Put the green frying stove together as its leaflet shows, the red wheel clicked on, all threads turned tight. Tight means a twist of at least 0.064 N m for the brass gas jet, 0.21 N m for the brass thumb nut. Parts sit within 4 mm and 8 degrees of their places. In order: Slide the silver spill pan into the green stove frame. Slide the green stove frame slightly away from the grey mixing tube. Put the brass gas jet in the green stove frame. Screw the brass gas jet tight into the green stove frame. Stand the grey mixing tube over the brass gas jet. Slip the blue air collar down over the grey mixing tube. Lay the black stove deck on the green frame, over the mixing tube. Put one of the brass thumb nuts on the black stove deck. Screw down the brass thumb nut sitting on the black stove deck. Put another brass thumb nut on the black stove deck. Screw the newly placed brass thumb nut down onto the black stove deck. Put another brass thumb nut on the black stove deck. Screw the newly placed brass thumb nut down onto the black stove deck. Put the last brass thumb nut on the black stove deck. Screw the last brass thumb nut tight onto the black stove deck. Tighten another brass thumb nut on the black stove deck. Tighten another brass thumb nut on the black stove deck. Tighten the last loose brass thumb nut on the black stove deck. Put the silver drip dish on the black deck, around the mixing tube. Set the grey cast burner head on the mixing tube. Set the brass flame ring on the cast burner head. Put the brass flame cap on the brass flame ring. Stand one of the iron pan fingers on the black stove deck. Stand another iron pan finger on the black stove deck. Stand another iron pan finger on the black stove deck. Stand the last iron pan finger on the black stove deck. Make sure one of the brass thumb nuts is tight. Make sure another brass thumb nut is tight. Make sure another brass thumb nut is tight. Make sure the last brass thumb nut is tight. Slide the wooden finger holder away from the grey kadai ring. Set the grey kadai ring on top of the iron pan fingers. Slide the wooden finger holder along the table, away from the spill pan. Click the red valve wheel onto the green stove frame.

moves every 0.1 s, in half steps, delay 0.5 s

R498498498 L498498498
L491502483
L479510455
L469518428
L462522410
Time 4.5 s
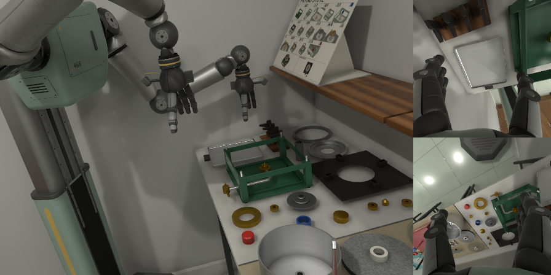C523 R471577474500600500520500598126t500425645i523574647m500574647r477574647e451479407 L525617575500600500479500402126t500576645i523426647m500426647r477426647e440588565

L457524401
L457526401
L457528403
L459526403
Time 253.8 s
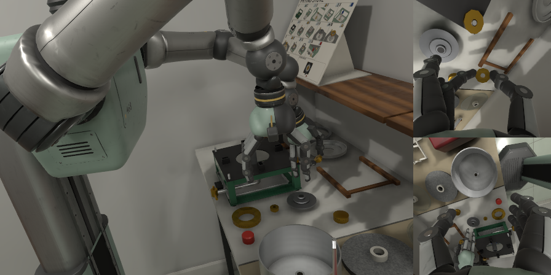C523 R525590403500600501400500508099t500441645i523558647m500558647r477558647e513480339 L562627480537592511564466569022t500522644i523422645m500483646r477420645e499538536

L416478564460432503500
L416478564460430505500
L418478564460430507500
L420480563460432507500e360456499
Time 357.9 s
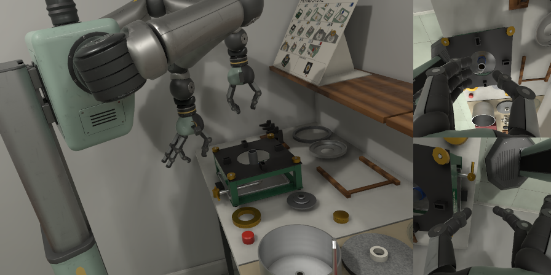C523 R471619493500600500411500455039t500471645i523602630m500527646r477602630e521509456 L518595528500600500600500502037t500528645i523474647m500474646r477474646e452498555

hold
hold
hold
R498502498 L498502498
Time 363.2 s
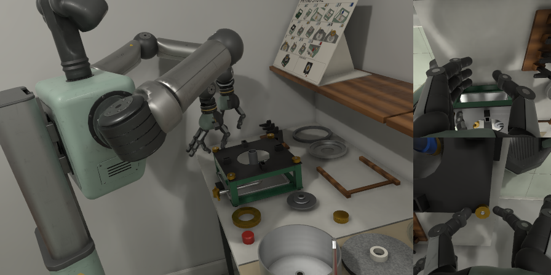C523 R488633534500600500405500468038t500471645i523602629m500527646r477602630e508533467 L507631576500600500600500505037t500528645i523474647m500474646r477474646e437533566

Rt500513494i500494505m500478490r500497503
Rt500521489m500466481r500494505
Ri500494505m500467482r500494505
Rt500523489i500494505m500465482r500494505
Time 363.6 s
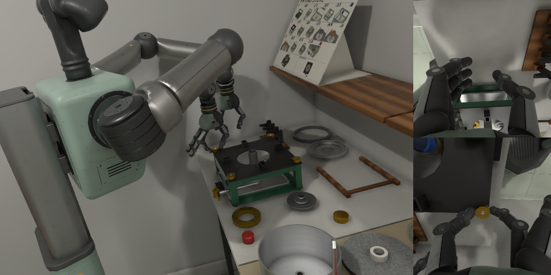C523 R488633534500600500405500468023t500480645i523602629m500520647r477602630e508533467 L507631576500600500600500505037t500528645i523474647m500474646r477474646e437533566

Ri500493505r500494505
Rr500493505
Ri500494504
Ri500494504
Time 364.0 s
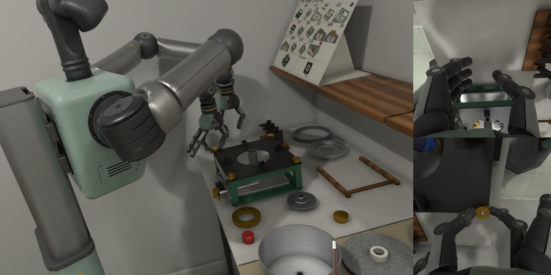C523 R487633534500600500405500468020t500481644i523597634m500519646r477598634e508533467 L507631576500600500600500505037t500528645i523474647m500474646r477474646e437533566

Ri500493504
hold
R500498498500506500500
R500498498500514500500i500498501
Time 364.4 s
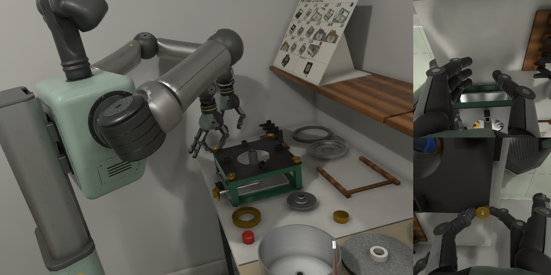C523 R487633534500600500405500468020t500481644i523590639m500519646r477591639e508533467 L507631576500600500600500505037t500528645i523474647m500474646r477474646e437533566

R500496498500516500500i500497501
hold
hold
R498498496502518498500i500497501
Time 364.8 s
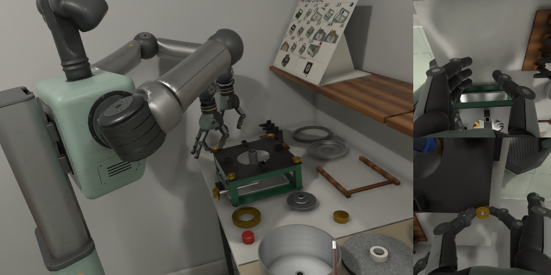C523 R487633534500600500405500469020t500481644i523583643m500519646r477585642e508533467 L507631576500600500600500505037t500528645i523474647m500474646r477474646e437533566

R498498496502532498500
R500496496500522500500
R500498498500508500500
hold
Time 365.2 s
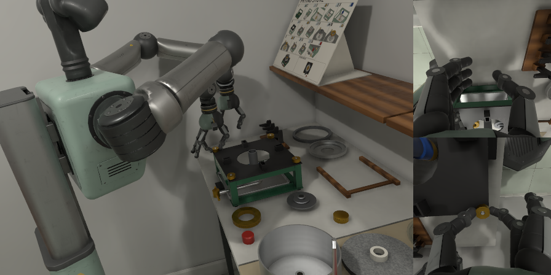C523 R487633534500600500403499477020t500481644i523580644m500519646r477585642e508534467 L507631576500600500600500505037t500528645i523474647m500474646r477474646e437533566

hold
R500496498500516500500
R500496498500532500500
R500498498500538500500
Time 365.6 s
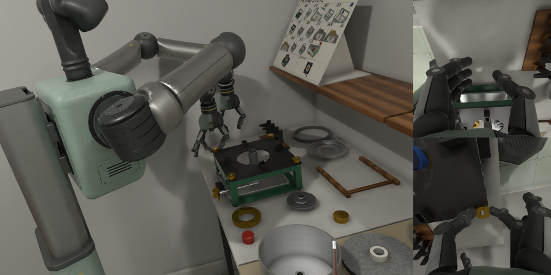C523 R487633534500600500400500492020t500481644i523578645m500519646r477585642e509536467 L507631576500600500600500505037t500528645i523474647m500474646r477474646e437533566

R500498496500536500500
R500496498500524498500
hold
hold
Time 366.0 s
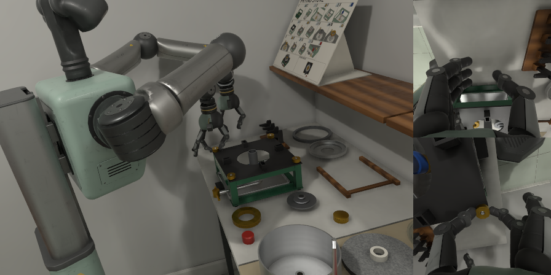C523 R487633534500600500400500501020t500481644i523578645m500519646r477585642e509536467 L507631576500600500600500505037t500528645i523474647m500474646r477474646e437533566

R500496498502516500500e494484500
R500496496502532500500
R500496496500538500500
R500496498500536500500e500506502
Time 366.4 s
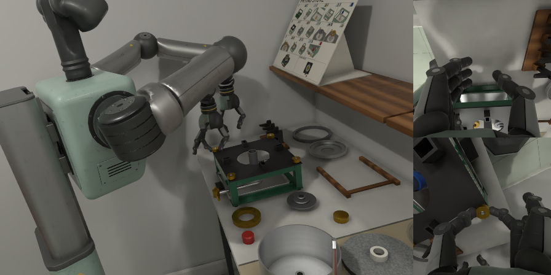C523 R487633534500600500402500522020t500481644i523578645m500519646r477585642e509538467 L507631576500600500600500505037t500528645i523474647m500474646r477474646e437533566

R500498498500522500500
hold
hold
R500496498500516500500e492488503
